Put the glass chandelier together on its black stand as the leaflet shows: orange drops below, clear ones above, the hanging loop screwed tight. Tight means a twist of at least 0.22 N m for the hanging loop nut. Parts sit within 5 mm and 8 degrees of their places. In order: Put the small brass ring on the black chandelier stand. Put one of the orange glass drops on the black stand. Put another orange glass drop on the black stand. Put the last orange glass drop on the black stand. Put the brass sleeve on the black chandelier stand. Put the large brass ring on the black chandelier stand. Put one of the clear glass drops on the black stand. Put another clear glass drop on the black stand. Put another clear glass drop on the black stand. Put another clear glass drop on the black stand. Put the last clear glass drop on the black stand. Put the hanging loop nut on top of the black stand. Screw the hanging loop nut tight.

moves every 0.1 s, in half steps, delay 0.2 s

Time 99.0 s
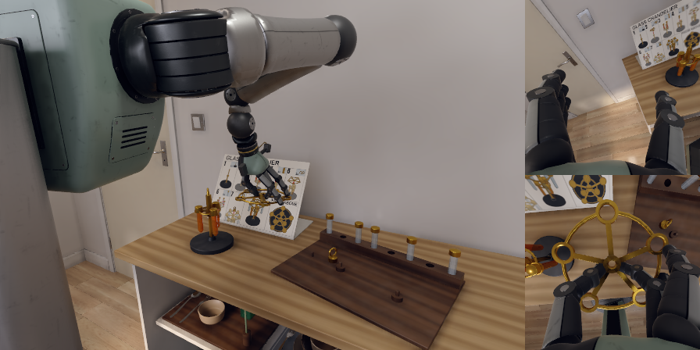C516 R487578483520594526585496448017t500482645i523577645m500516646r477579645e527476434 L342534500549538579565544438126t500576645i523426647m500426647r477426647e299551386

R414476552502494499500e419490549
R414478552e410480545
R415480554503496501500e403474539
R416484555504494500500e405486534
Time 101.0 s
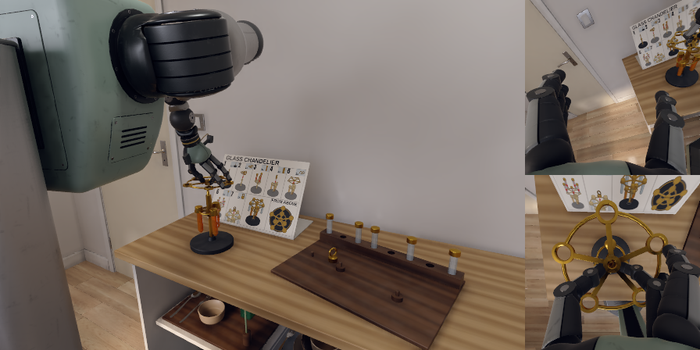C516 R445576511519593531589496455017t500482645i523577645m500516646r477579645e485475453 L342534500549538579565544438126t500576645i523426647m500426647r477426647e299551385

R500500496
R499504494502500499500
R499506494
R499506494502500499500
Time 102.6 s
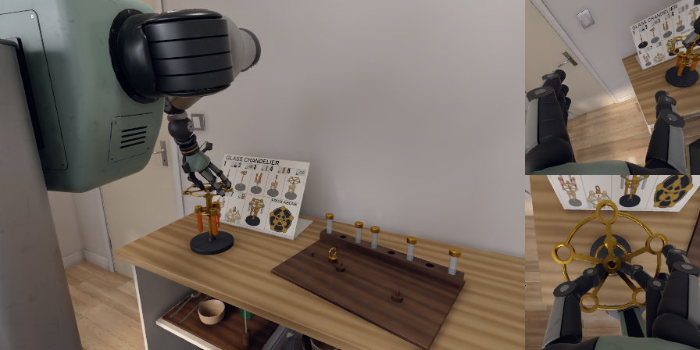C516 R444582510521592532589496455017t500482645i523577645m500516646r477579645e483479454 L342534500549538579565544438126t500576645i523426647m500426647r477426647e299551385

hold
R503496496
hold
R503496496
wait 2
R503514496
R503528496t500510496m500483493
R504524496t500504499m500494498r500499500
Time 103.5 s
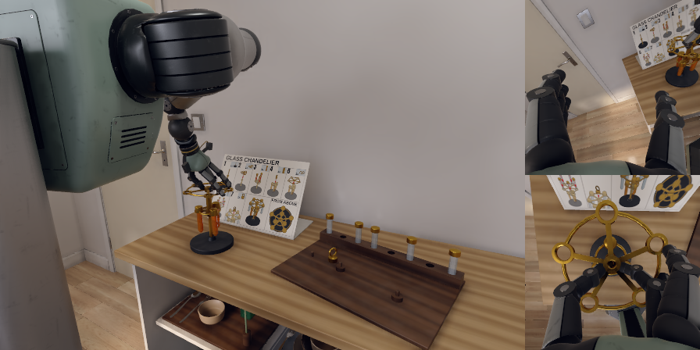C516 R444582510521592532589496455017t500482645i523577645m500516646r477579645e483479454 L342534500549538579565544438126t500576645i523426647m500426647r477426647e299551385

R505508497t500500499m500501500r500501500
R504502496500498500500t500499500r500501500
Rm500501500
Rm500501500r500499500
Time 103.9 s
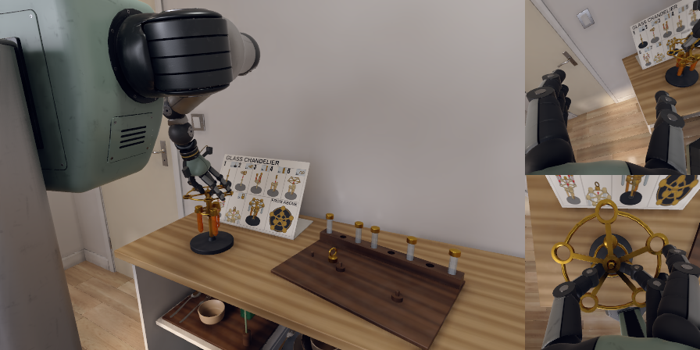C516 R444586510521592532589496455020t500480645i523577645m500517646r477579645e483481454 L342534500549538579565544438126t500576645i523426647m500426647r477426647e299551386

Rt500498500m500503500
Rt500494500i500508496m500507500r500507496
Rt500493500i500514492r500514492
Rt500493500i500514492r500514492
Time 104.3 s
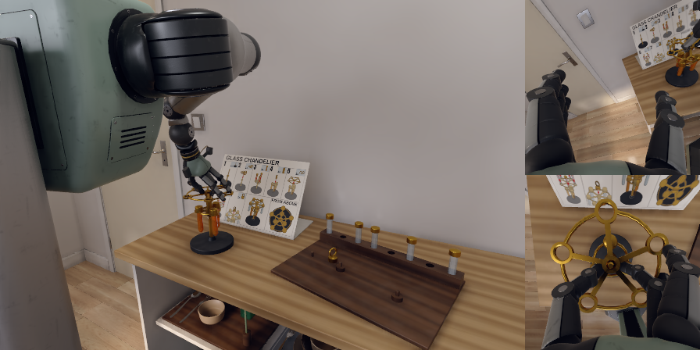C516 R444586510521592532589496455026t500477645i523579644m500520647r477580644e483481454 L342534500549538579565544438126t500576645i523426647m500426647r477426647e299551386

Rt500496500i500513492r500513491
Rt500499500i500509494r500511492
Rt500502500i500508494r500509493
Ri500507494
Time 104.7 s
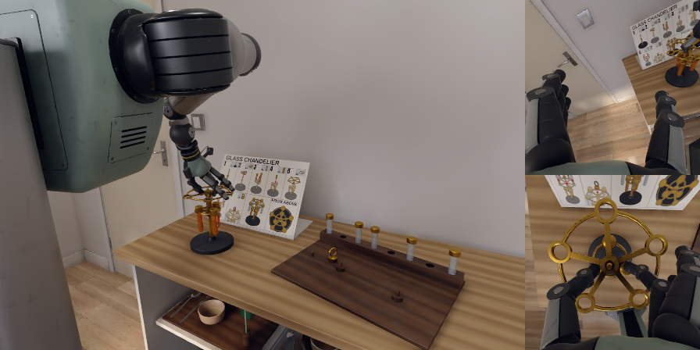C516 R444586510521592532589496455036t500471645i523594636m500525647r477595635e483481454 L342534500549538579565544438126t500576645i523426647m500426647r477426647e299551386

hold
hold
R502474499r500501499
R508450498t500498500m500502500
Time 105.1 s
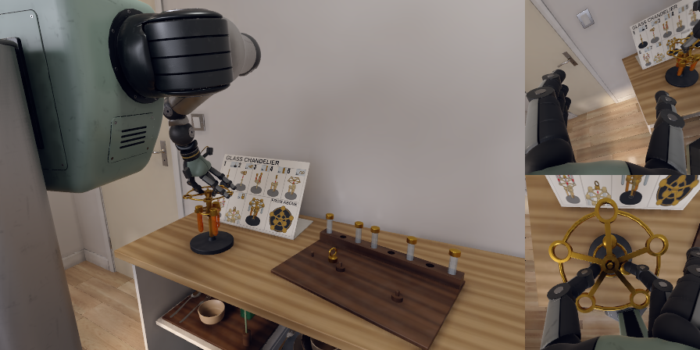C516 R444586510521592532589496455034t500473645i523601630m500525647r477602630e483481454 L342534500549538579565544438126t500576645i523426647m500426647r477426647e299551386

R534440496498498501500t500497500i500501500m500503500
R564444495496496502500
R590460497496496502500
R603480496495496503500
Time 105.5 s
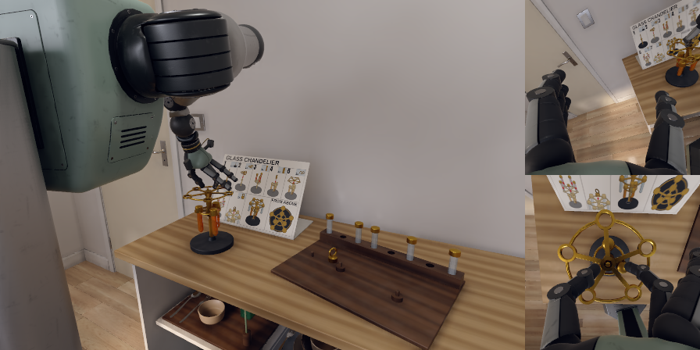C516 R449576510520593532590495456038t500472645i523603628m500527647r477602629e491473452 L341534500549538579565544438126t500576645i523426647m500426647r477426647e299551385

R607492496495494503500
R606498498495494503500
R606502497496496502500
R606502497496496502500e565494461
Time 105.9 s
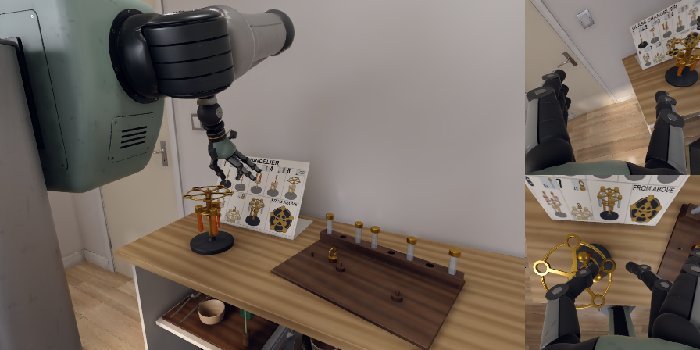C516 R471572510517594529592496460040t500470645i523603629m500528647r477602629e509471444 L342534500549538579565544438126t500576645i523426647m500426647r477426647e299551386

R605506495495494503500e557498463
R606508497495496503500e552506465
R606514497496496502500e554520464
R604516498496494502500e552532465
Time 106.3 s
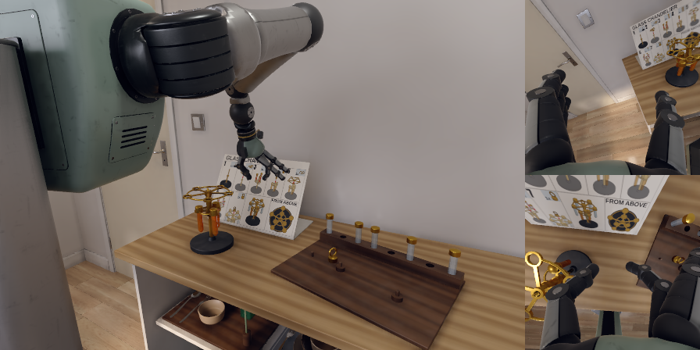C516 R497574509514596526593496464040t500470645i523603629m500528647r477602629e522471436 L342534500549538579565544438126t500576645i523426647m500426647r477426647e299551385

R605518495496494502500e542524468
R606520497496496502500e531518473
R601522497496496502500
R600528495495496503500
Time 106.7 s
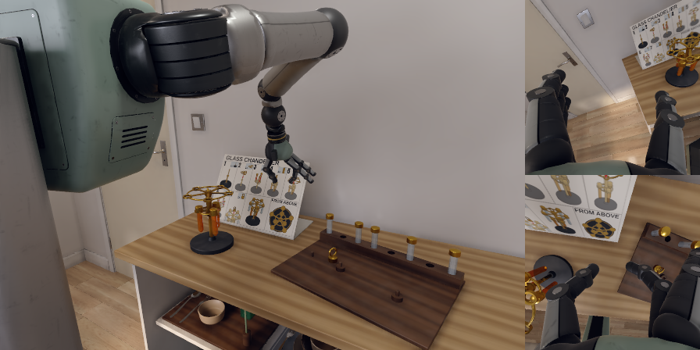C516 R516578509512596524595496468040t500470645i523603629m500528647r477602629e532476429 L342534500549538579565544438126t500576645i523426647m500426647r477426647e299551385

R597532498496494502500
R597540497496494502500
R588550497496496502500
R577558497496496502500
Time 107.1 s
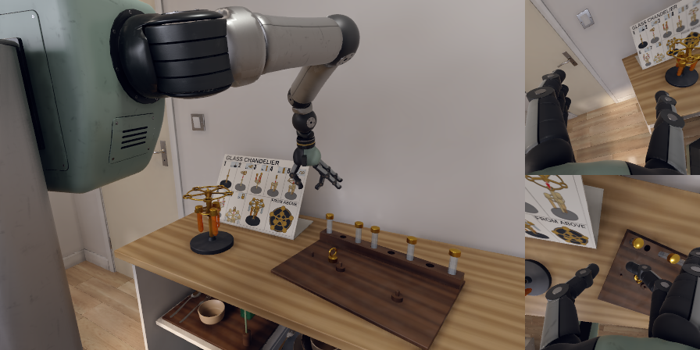C516 R538584509509597521596497471040t500470645i523603629m500528647r477602629e535481427 L342534500549538579565544438126t500576645i523426647m500426647r477426647e299551386

R550550497497496499500
R521536498497498499500
R504518498
hold
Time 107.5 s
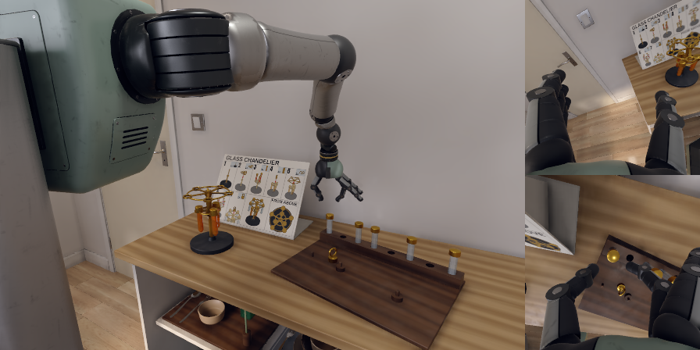C516 R552597509508598518597497474040t500470645i523603629m500528647r477602629e532490430 L342534500549538579565544438126t500576645i523426647m500426647r477426647e299551386

R500498496502500499500
hold
R501498497
hold
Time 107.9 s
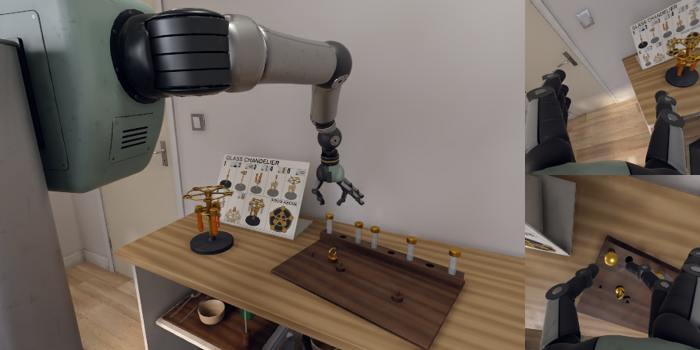C516 R553597508508598518597497475040t500470645i523603629m500528647r477602629e532491430 L342534500549538579565544438126t500576645i523426647m500426647r477426647e299551385

hold
R497498499
hold
hold
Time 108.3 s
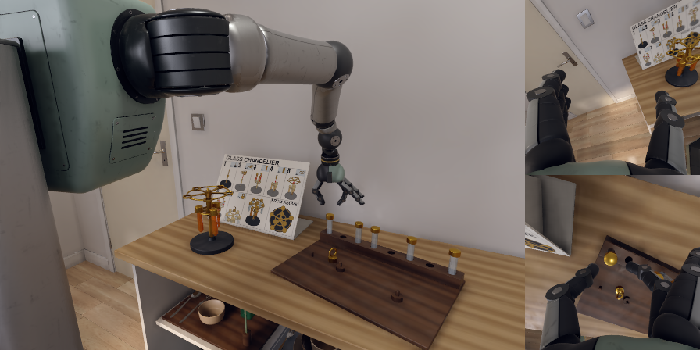C516 R552597509508598518597497475040t500470645i523603629m500528647r477602629e532491430 L342534500549538579565544438126t500576645i523426647m500426647r477426647e299551385

hold
R497522499
R497544499501500502500t500502500m500498500
R499548498t500505500m500495500
R500538500
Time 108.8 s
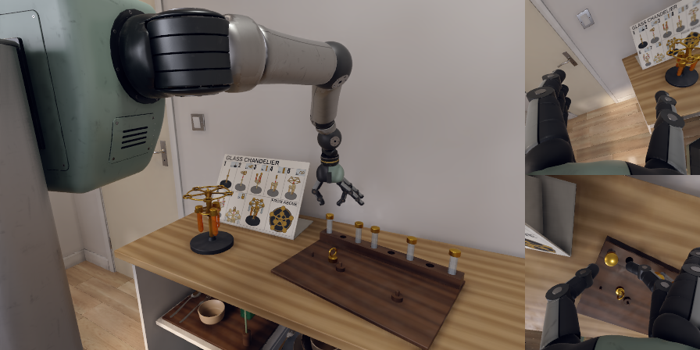C516 R552601509508598518597497475040t500470645i523603629m500528647r477602629e531494432 L342534500549538579565544438126t500576645i523426647m500426647r477426647e299551385

R499526498500500500500t500505500m500495500
R498516496t500505500m500495500
Rt500505500m500495500
Rt500505500m500495500
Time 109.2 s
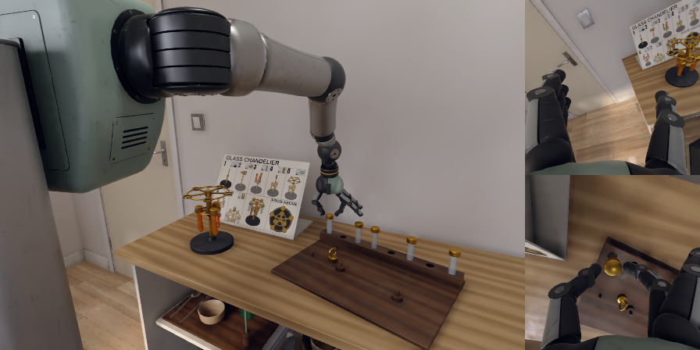C516 R552609509507598518597498474028t500476645i523603629m500522647r477602629e529499433 L342534500549538579565544438126t500576645i523426647m500426647r477426647e299551385

R501498497t500501500m500499500
Rt500503499i500499501m500494498r500499501
Rt500507497i500496503m500488495r500495504
Rt500509497i500493506m500484494r500494505
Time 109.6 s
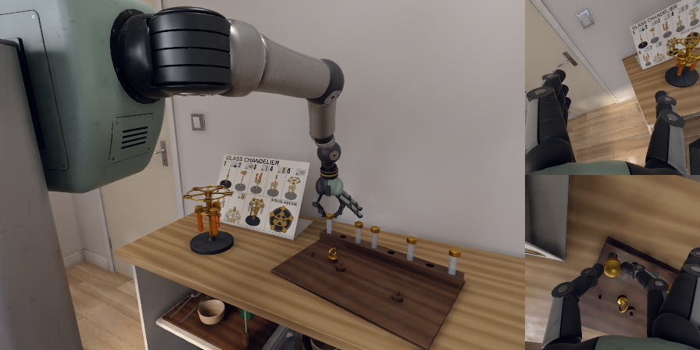C516 R552609509507598518597498474024t500478645i523603629m500520647r477602629e529499433 L342534500549538579565544438126t500576645i523426647m500426647r477426647e299551385

R498496496t500509497i500494505m500486495r500494505
R499480498t500509497i500494505m500485495r500494505
R499460498i500494505m500486495r500493505
R497440499i500493505r500493505
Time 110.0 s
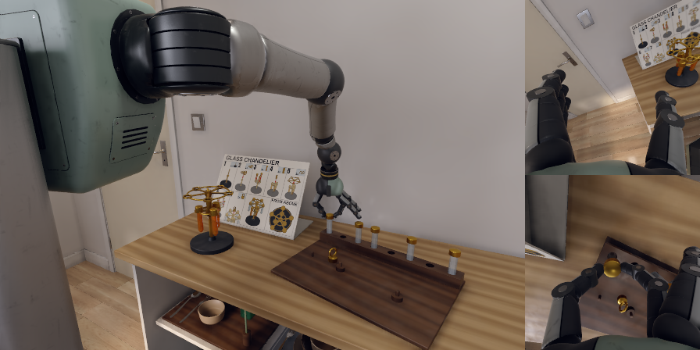C516 R552609509507598518597498474022t500479645i523597634m500519646r477596634e529498433 L342534500549538579565544438126t500576645i523426647m500426647r477426647e299551385

R490430498r500493504
R465424502500498500500r500493504
R436426505500496500500r500493504
R415432509r500493504
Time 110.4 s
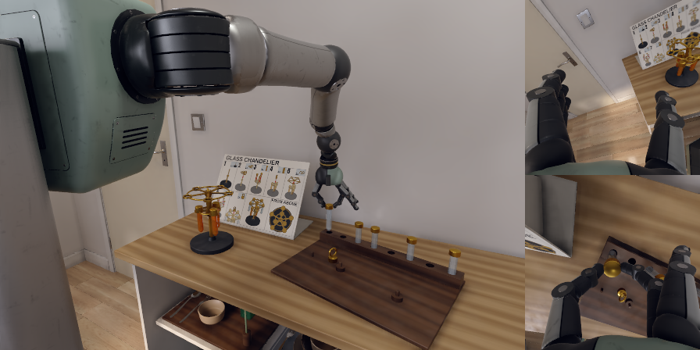C516 R550596509507598518597498475022t500479645i523587641m500518646r477588640e532488430 L342534500549538579565544438126t500576645i523426647m500426647r477426647e299551385

R409438510498496501500r500493503
R406446509
R406450509500496500500
R404452510
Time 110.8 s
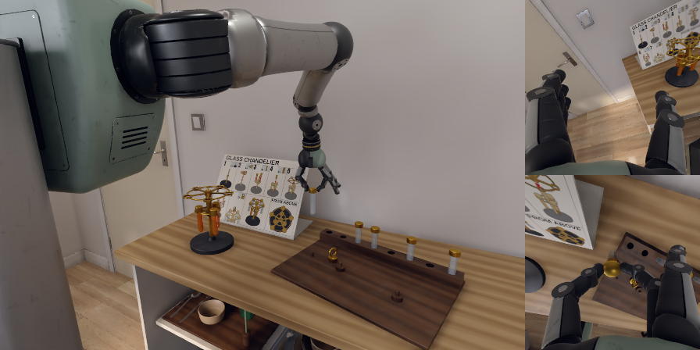C516 R532582512507598518597498478022t500479645i523586642m500518646r477580644e530479431 L342534500549538579565544438126t500576645i523426647m500426647r477426647e299551385

R404452510500496500500
R402454511
R402458511498496501500
R400460510
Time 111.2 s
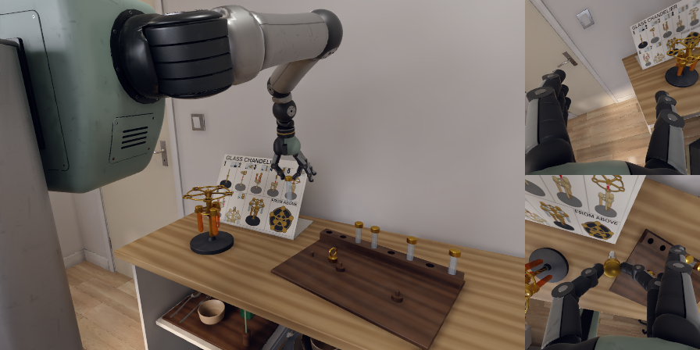C516 R508571515507598519598497480022t500479645i523586642m500518646r477578644e524473435 L342534500549538579565544438126t500576645i523426647m500426647r477426647e299551385

R402460509500496500500e447474529
R402462509
R400462510501496502500
R400466510
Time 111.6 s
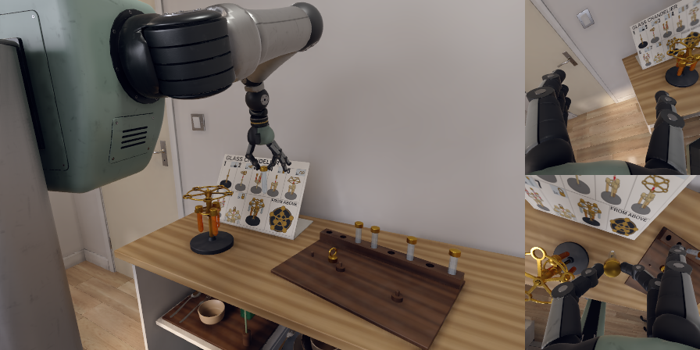C516 R489564517506598518598497483022t500479645i523586642m500518646r477578644e513467441 L342534500549538579565544438126t500576645i523426647m500426647r477426647e299551385

R398468511500496500500
R398470511
R396472511500496500500
R397478509
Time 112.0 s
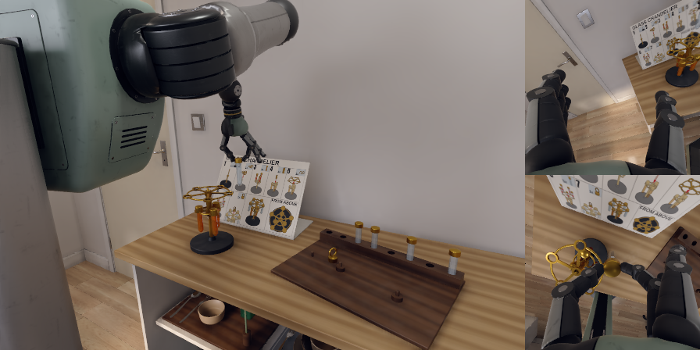C516 R467557520505598518599497485022t500479645i523586642m500518646r477578644e499465447 L342534500549538579565544438126t500576645i523426647m500426647r477426647e299551385

R397484509501496502500
R399498508
R406514509500496500500
R436524505
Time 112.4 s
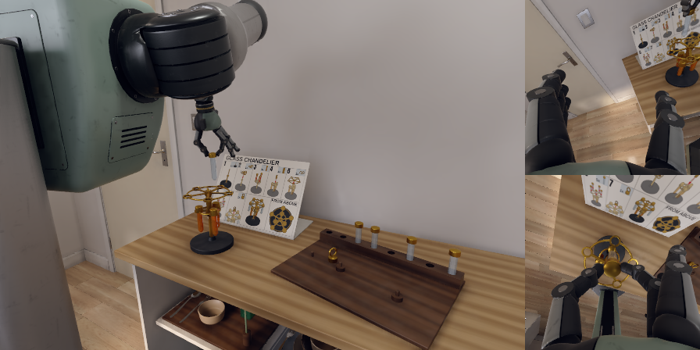C516 R441553523504598518599498488022t500479645i523586642m500518646r477578644e480465452 L342534500549538579565544438126t500576645i523426647m500426647r477426647e299551385

R471526501
R495516498
hold
hold
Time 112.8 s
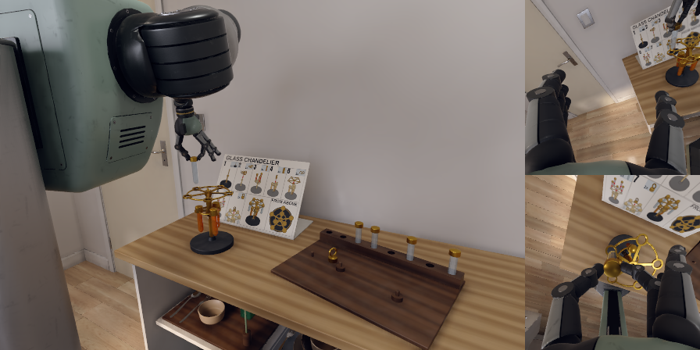C516 R431558524505598518599497489022t500479645i523586642m500518646r477578644e471469453 L341534500549538579565544438126t500576645i523426647m500426647r477426647e299551385

hold
hold
hold
R503498496
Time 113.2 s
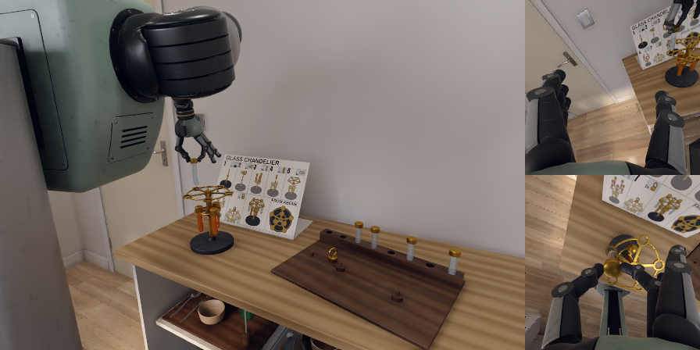C516 R432558524505598518599497489022t500479645i523586642m500518646r477578644e471470453 L342534500549538579565544438126t500576645i523426647m500426647r477426647e299551385

R504498496
hold
hold
hold
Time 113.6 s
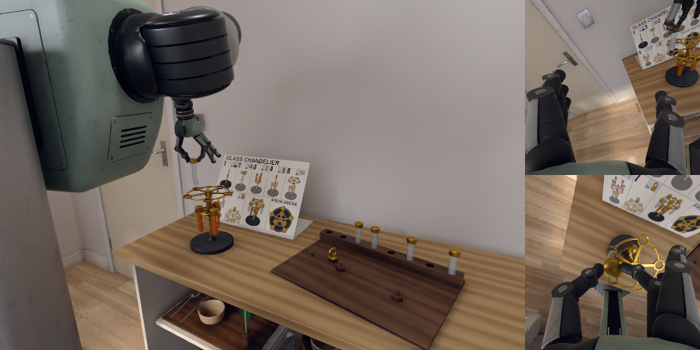C516 R432559524505598518599497489022t500479645i523586642m500518646r477578644e472469453 L342534500549538579565544438126t500576645i523426647m500426647r477426647e299551385

R501512497
R502528499
R503532501
R504526498
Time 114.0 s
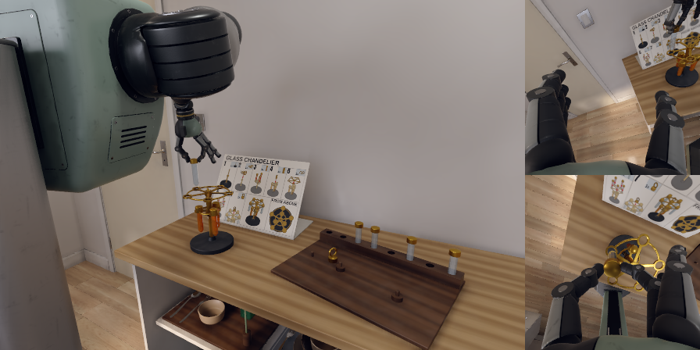C516 R432561524505598518599497489022t500479645i523586642m500518646r477578644e471471454 L342534500549538579565544438126t500576645i523426647m500426647r477426647e299551385

R503526496
R503528496
R500538496
R500548496
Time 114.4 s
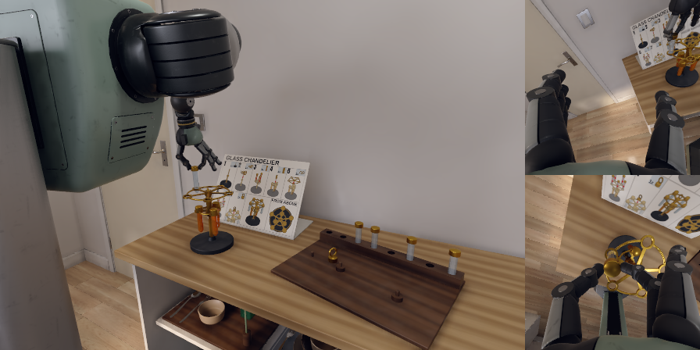C516 R432567525505598518599497489022t500479645i523586642m500518646r477578644e471475454 L342534500549538579565544438126t500576645i523426647m500426647r477426647e299551385

R503548496
R503540496
R503528496
R501522497
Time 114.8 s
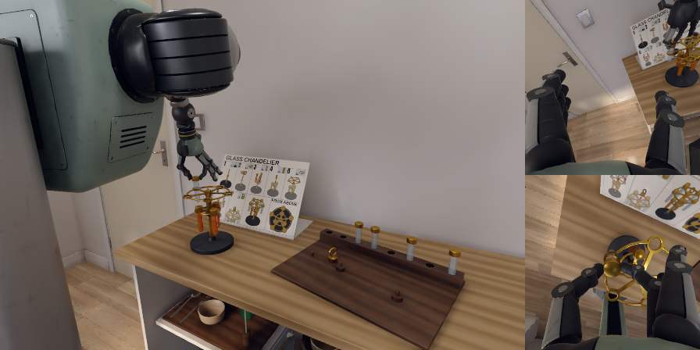C516 R432577525505598518599497489022t500479645i523587642m500518646r477578644e470482455 L342534500549538579565544438126t500576645i523426647m500426647r477426647e299551385

R499520498495500494500
R499518498490500489500
R497510499490500489500
R498504496494500492500
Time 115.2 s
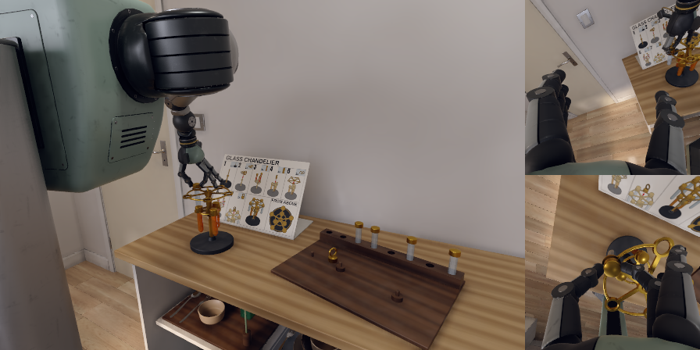C516 R432583525507599516599494489022t500479645i523587642m500518646r477578644e463486455 L342534500549538579565544438126t500576645i523426647m500426647r477426647e299551385

hold
R504498496
hold
hold
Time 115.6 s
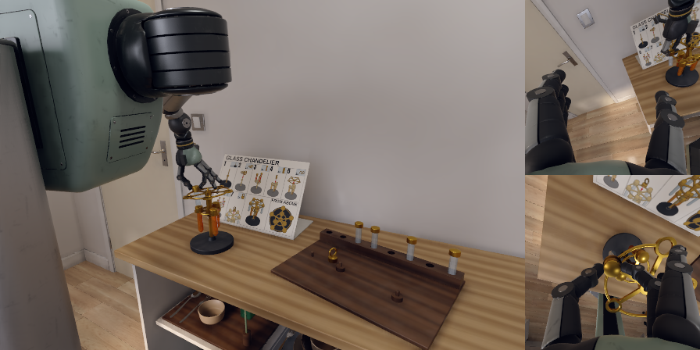C516 R431584525512599512599489490022t500479645i523587642m500518646r477578644e457489454 L342534500549538579565544438126t500576645i523426647m500426647r477426647e299551385

hold
hold
hold
R503496496
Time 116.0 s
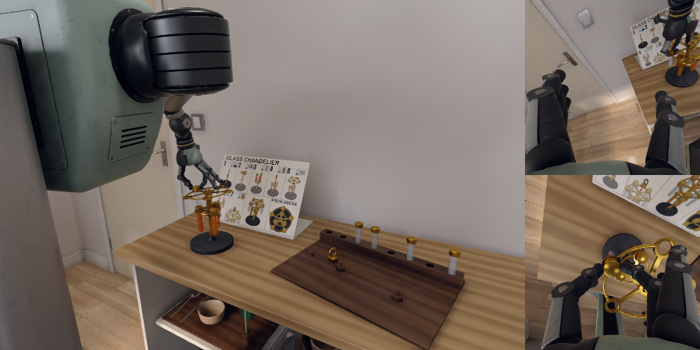C516 R432584525512599512599489489022t500479645i523587642m500518646r477578644e456489454 L342534500549538579565544438126t500576645i523426647m500426647r477426647e299551385

hold
hold
hold
hold
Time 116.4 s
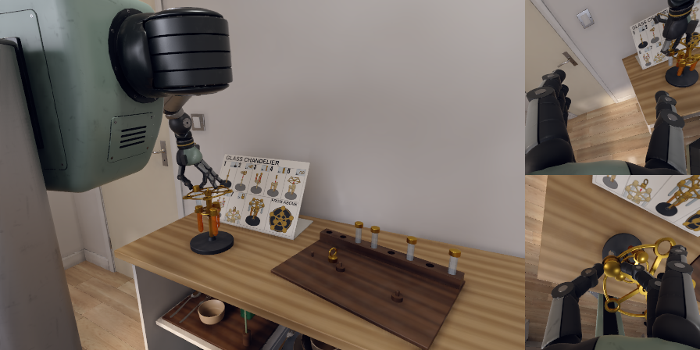C516 R432584525512599512599489489022t500479645i523587642m500518646r477578644e456489454 L342534500549538579565544438126t500576645i523426647m500426647r477426647e299551385

hold
R502500495
hold
hold
hold
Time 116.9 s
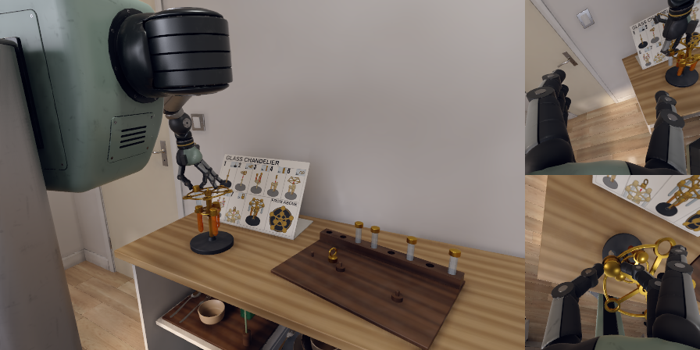C516 R432585525512599512599489490022t500479645i523587642m500518646r477578644e456489454 L342534500549538579565544438126t500576645i523426647m500426647r477426647e299551385

hold
hold
R504498494
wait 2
Rt500508497i500501499m500490497
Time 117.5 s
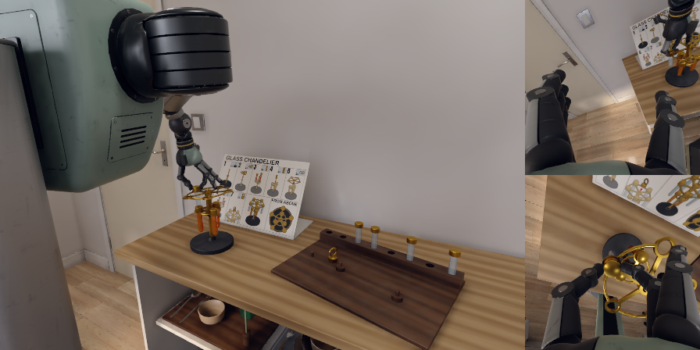C516 R432585525512599512599489490022t500479645i523587641m500518646r477578644e457489454 L342534500549538579565544438126t500576645i523426647m500426647r477426647e299551385

Rt500503499i500501500m500497499
Rt500499500m500501500
Ri500501499
Rt500499500m500501500
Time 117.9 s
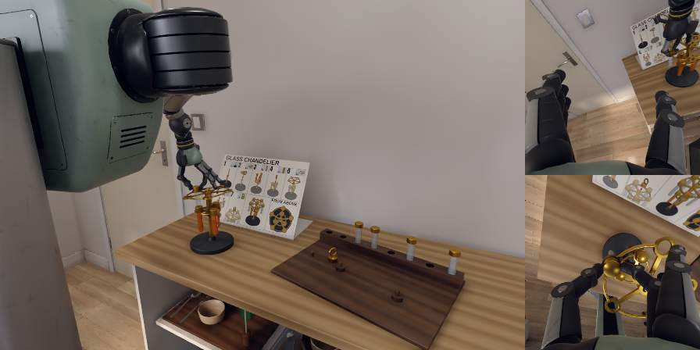C516 R432585525512599512599489489025t500477645i523586642m500520646r477578644e457489455 L342534500549538579565544438126t500576645i523426647m500426647r477426647e299551385

Rt500499500i500499501m500501500
R503498496t500497500m500503500r500502499
Rt500495500i500506496m500506500r500509496
Rt500494500i500511492r500513493
